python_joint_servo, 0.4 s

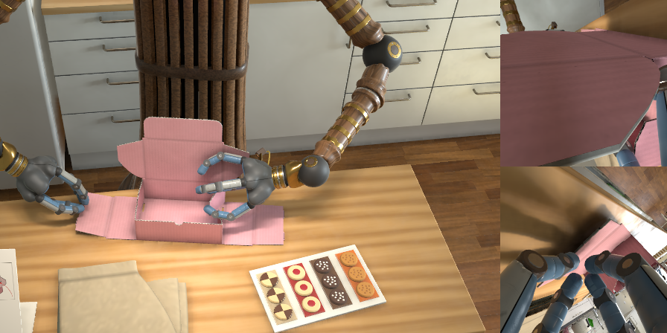R joints 78 50 -102 93 96 -69 -80, 576 -228 902, -1 74 -68, -1 68 74, 16, tips 0 -21 181, 16 0 179, 0 15 179, -16 0 179. L joints 77 51 -112 96 126 -54 -52, 561 113 973, 5 -95 -30, -68 19 -71, 78, tips 0 49 179, 49 0 179, 0 -48 179, -49 0 178. Torso joints 490. Base. Camera 1836 227 2365, -70 0 -71, -5 100 5
right.servo_j([1.357, 0.870, -1.781, 1.626, 1.671, -1.212, -1.404])
right.gripper.move(0.016)
right.move_thumb(0.000, -0.021, 0.181)
right.move_index(0.016, 0.000, 0.179)
right.move_middle(0.000, 0.015, 0.179)
right.move_ring(-0.016, 0.000, 0.179)
left.servo_j([1.350, 0.896, -1.952, 1.677, 2.199, -0.940, -0.904])
left.gripper.move(0.078)
left.move_thumb(0.000, 0.049, 0.179)
left.move_index(0.049, 0.000, 0.179)
left.move_middle(0.000, -0.048, 0.179)
left.move_ring(-0.049, 0.000, 0.178)
torso.move(0.490)
base.move(0.000, 0.000, 0.000)

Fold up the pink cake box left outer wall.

right.servo_j([1.329, 0.879, -1.779, 1.712, 1.659, -1.186, -1.301])
right.gripper.move(0.008)
right.move_thumb(0.000, -0.013, 0.178)
right.move_middle(0.000, 0.016, 0.179)
left.servo_j([1.349, 0.872, -1.949, 1.645, 2.214, -0.966, -0.931])
left.move_thumb(0.000, 0.048, 0.179)
left.move_index(0.044, 0.000, 0.178)
left.move_middle(0.000, -0.043, 0.178)
left.move_ring(-0.047, 0.002, 0.178)
torso.move(0.489)
base.move(0.000, 0.000, 0.002)
